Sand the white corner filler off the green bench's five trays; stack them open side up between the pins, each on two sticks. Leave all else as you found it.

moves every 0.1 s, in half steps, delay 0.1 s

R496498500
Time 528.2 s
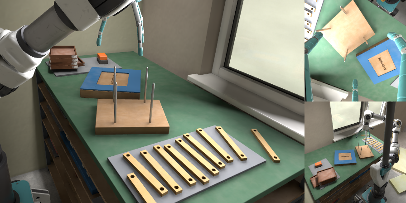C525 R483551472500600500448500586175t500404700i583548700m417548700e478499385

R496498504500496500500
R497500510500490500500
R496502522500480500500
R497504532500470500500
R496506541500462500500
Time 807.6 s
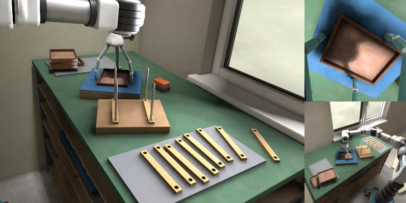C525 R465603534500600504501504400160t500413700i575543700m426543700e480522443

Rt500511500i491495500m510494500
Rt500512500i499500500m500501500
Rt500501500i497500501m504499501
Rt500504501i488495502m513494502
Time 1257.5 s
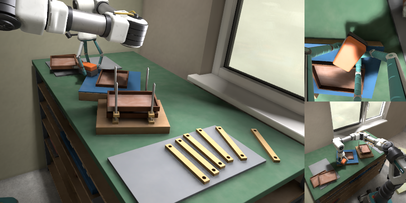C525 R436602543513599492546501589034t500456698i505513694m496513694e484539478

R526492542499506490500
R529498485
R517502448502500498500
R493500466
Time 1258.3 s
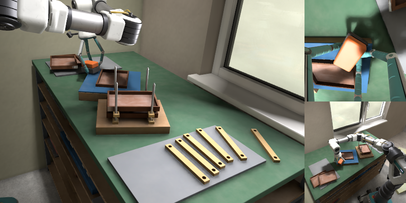C525 R438602550519598490549499587035t500457698i506513694m497513694e478539486

R515502446
R493500466i484480490m510480492
R477496510i481481490m507480493
R487492537
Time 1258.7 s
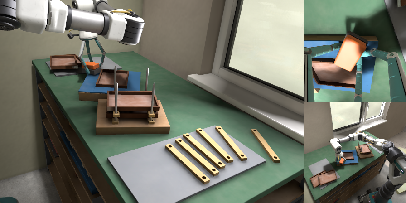C525 R439602545519598490549499587035t500457698i507513694m499513693e481538483

R507494532i484480490m510480492
R521498484i485481491m512481492
R513502447
R491500467
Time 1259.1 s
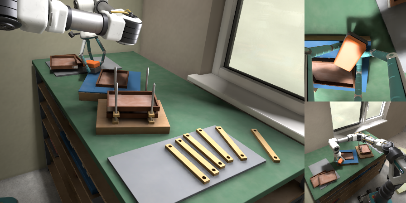C525 R439602549519598490549499587035t500457698i507513694m499513693e479539486

R477494510i482482490m508482493
R487492537
R509494531i484481491m510481492
R521498484
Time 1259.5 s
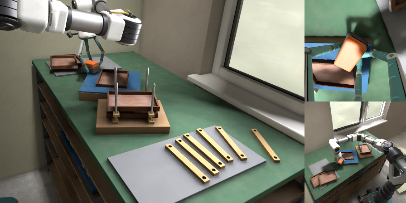C525 R438602550519598490549499587035t500458698i506514694m498514693e478539486

R515502446
R491500467
R475496510
R487492537
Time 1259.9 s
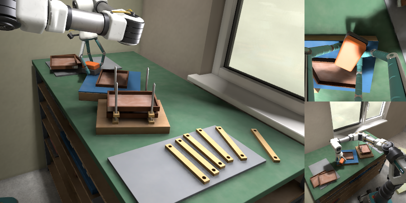C525 R439602545519598490549499587035t500458698i507514694m499514693e481538483

R509494531
R522498482
R515502446
R491500469i482481490m509479494
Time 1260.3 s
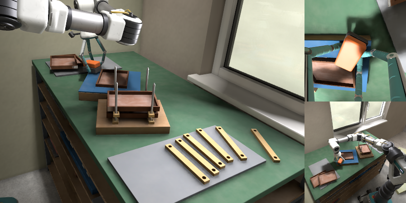C525 R440602549519598490549499587036t500458698i508514695m500515692e479539485

R477494512m507479494
R485490539
R505492532
R517498490
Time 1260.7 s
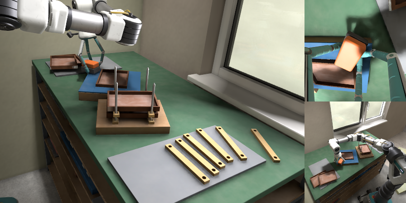C525 R438602550519598490549499587035t500458698i506514694m498515693e479539486

R514504459
R492502475
R476496506
R486490527
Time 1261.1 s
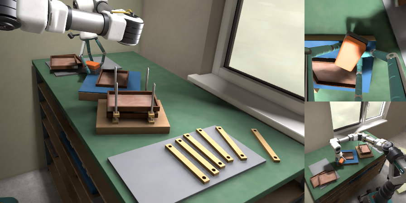C525 R439603547519598490549499587035t500458698i506514694m498514693e480539483

R504492524
R519498488
R515504461
R492500475
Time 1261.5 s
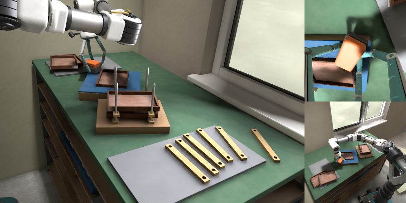C525 R440602549519598490549499587035t500458698i507514695m499515693e479539486

R476494506i481482489m507478494
R486490527
R504492524
R519500488
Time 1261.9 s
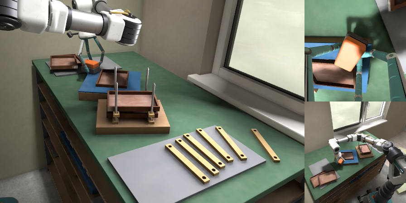C525 R438602550519598490549499587035t500458698i506514694m498514693e478539486

R514504459
R492500475
R476494506
R487490529
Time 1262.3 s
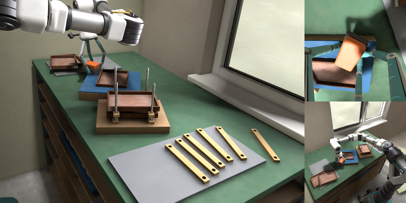C525 R439603547519598490549499587035t500458698i506514694m498514693e480539483

R506492524
R519498488
R514504459
R492502475
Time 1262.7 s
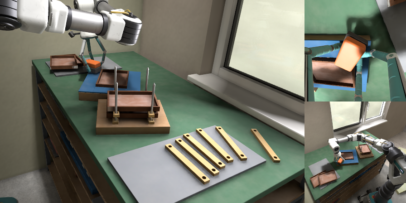C525 R440602549519598490549499587035t500458698i507514694m499515693e479539486

R478496506
R487490529
R504492526
R517498490
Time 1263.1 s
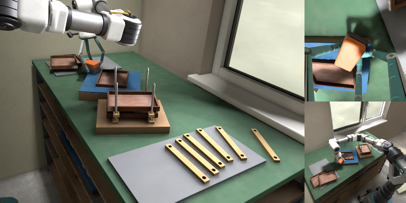C525 R438602550519598490549499587035t500458698i506514694m498515693e478540486

R515504461
R490502457
R471498462500500500500i480483489m506477494
R470494459503496508500
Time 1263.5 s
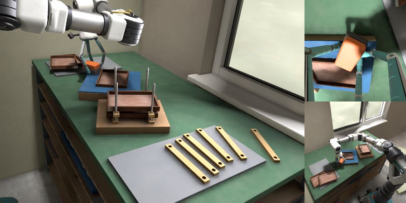C525 R439603546519598490549499587035t500458698i506514694m498515693e480539483

R483494443505490514500
R501494426508486519500i484482490m511477493
R509494421508484521500
R507494441
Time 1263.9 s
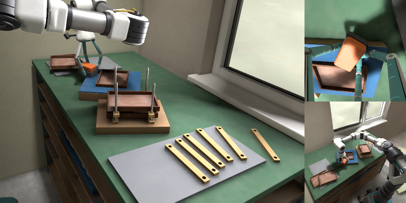C525 R436602537512599495544499590035t500458698i504514694m496514694e485536476

hold
R497496488500498504500
hold
hold
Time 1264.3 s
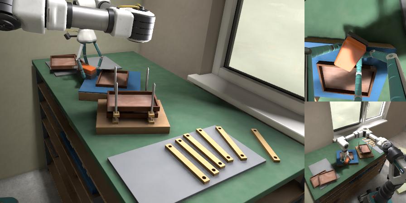C525 R437602532507600497541500591035t500458698i504514694m496514694e490532468

hold
R495498535495508488500
R492498569490516479500
R485498600485522469500e417554632
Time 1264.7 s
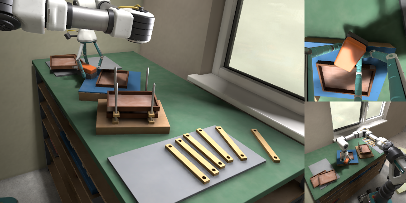C525 R437602534509599495542500591035t500458698i504514694m496514694e489532469

R487498604485524467500e411528630
R505494578490518475500e438496590
R524492542e477480536
R529498485e515476487
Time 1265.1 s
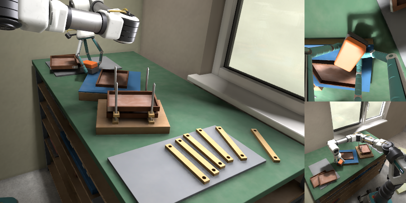C525 R437602549523596485553500585035t500458698i504514694m496514694e476539489

R517504448
R491500469
R477494510i482483489m508478493e484498522
R487492537e479490530
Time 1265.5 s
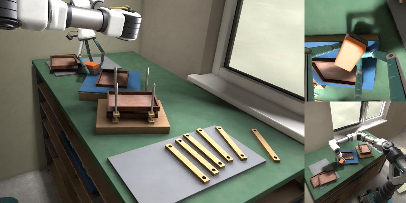C525 R439603545525596485554499584035t500457698i505514694m497514694e478536487

R509494531e491484515
R521498484m511477492
R515502446
R491500467
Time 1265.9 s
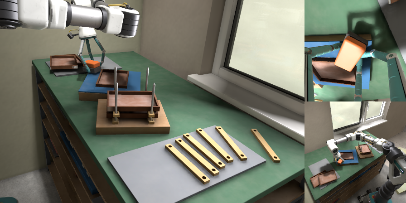C525 R440602548524596485554500584035t500457698i506514694m498514693e477534490

R477494510m508478493
R487492537
R509494531
R521498484m510477492
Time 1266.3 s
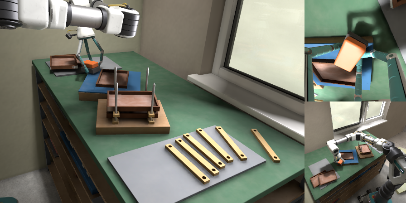C525 R438602549525596485554500584035t500458698i505514694m497514694e476534490

R515502446
R491500469
R479496512
R487492537
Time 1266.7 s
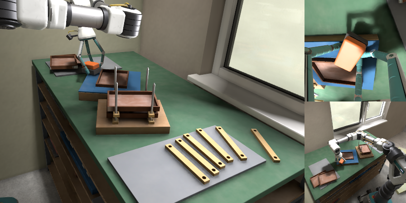C525 R439602545525596485553499584035t500458698i505514694m497514693e479533487

R505494532
R517498490
R514502459
R494500472
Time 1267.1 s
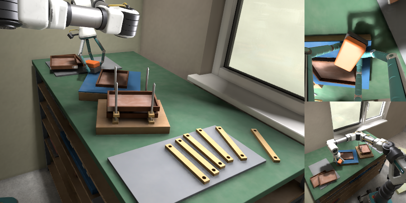C525 R439602549524596485554500584035t500457698i506514694m498514693e476534490

R478496506
R488492527
R506494524
R519498488
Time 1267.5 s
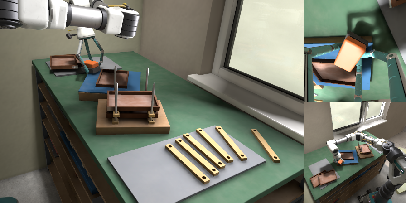C525 R438602549525596485554500584035t500458698i505514694m497514693e476534490

R514502457
R490502455
R473498464500498500500m508478494
R474492454505492512500
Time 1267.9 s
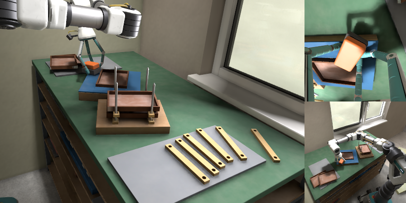C525 R439603545525596485554499584035t500458698i505514694m497514693e478534487

R486490433510482523500i484482490m510477493
R503488421515478531500
R507488427515478531500
R504490455510486521500
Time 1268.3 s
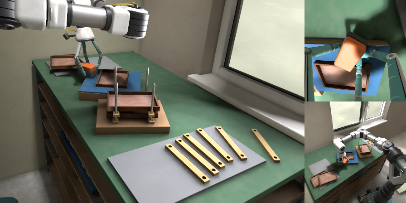C525 R437602535514599493545500589035t500458698i505514694m497514693e485531478

hold
R497496492
hold
hold
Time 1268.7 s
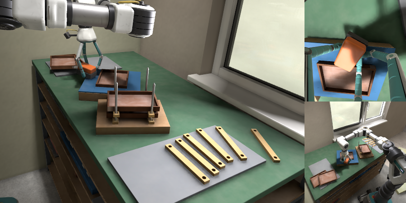C525 R437602532508600497541500591035t500458698i505514694m497514693e490528468

hold
R497498532495508490500
R494500569488516479500
R489502597485522469500
R491504601485524467500
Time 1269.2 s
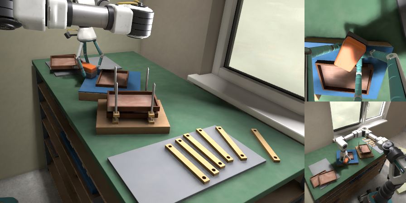C525 R437602536511599494544501590035t500458698i505514694m497514694e487530474

R505498576490518475500
R522494542
R526500494
R519504460
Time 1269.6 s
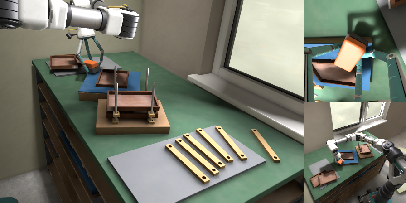C525 R438602549524596484554500584035t500458698i505514694m497514693e476535490

R496502472
R480494506500500498500
R488492527
R504492524
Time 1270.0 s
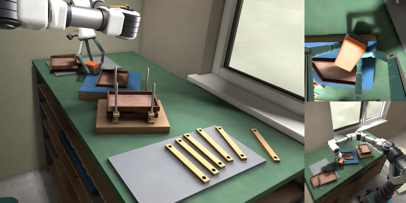C525 R439603547525596485554499584035t500457698i505514694m497514694e477535489

R517498488
R515502461
R494502474e513492487
R480496506e489498515
